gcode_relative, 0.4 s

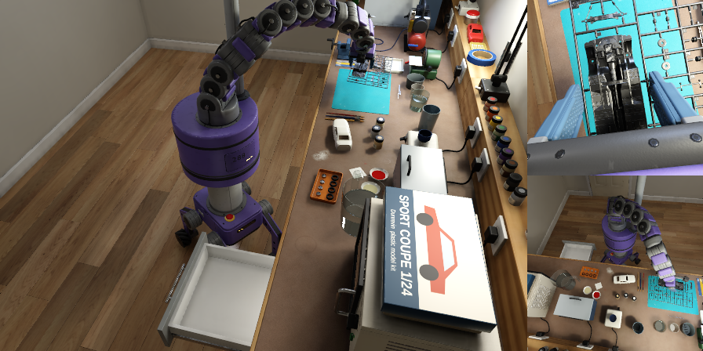R 174 670 958, -28 45 -85, 84 54 0, 77. Base. Camera 1116 -638 1793, -57 44 -69, 64 77 -3

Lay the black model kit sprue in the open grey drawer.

G91 G1 X72.7 Y-50.7 Z43.4 A0.1 B-0.1 C-6.1 S73.4
